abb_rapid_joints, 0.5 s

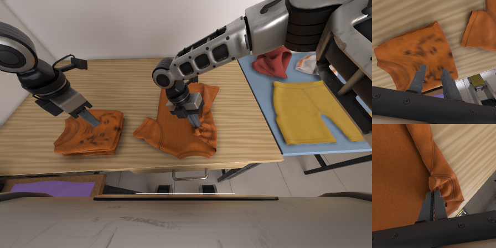R joints 100 -2 -121 87 110 -86 101, 357 -38 839, -18 -43 -89, -30 -84 46, 4. L joints 114 77 -117 131 92 -84 20, 323 294 917, 0 0 -100, -54 -84 0, 32. Torso joints 373. Base. Head 0 58. Camera 109 0 1232, 53 0 -85, 0 -100 0
T_ROB_R: MoveAbsJ [99.7,-1.9,-121.3,87.4,110.0,-86.2,100.8], vmax, fine, tool0;
T_ROB_R: g_MoveTo 3.9;
T_ROB_L: MoveAbsJ [114.3,76.8,-116.9,130.6,91.9,-84.2,19.7], vmax, fine, tool0;
T_ROB_L: g_MoveTo 32.0;
Set_torso [373.3];
Set_base [0.0,0.0,0.0];
Set_head [0.0,58.0];

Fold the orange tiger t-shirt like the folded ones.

T_ROB_R: MoveAbsJ [96.3,-8.6,-122.8,76.7,113.3,-93.0,101.5], vmax, fine, tool0;
T_ROB_R: g_MoveTo 6.3;
T_ROB_L: MoveAbsJ [114.3,76.9,-116.9,130.5,91.9,-84.1,19.7], vmax, fine, tool0;
Set_base [0.1,0.0,0.0];
Set_head [0.0,58.1];
